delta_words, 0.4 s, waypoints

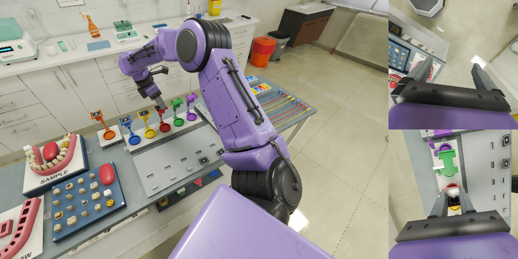R -147 468 568, 31 94 10, 51 -8 -86, 30. L -533 308 -235, 0 100 0, -61 0 -80, 94. Base. Head -53 48. Camera 650, 0 75 66, 100 0 0

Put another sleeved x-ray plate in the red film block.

R left 2 down 5 near 2 tipaway 8 tipright 1 close 2 L away 1 B500500500
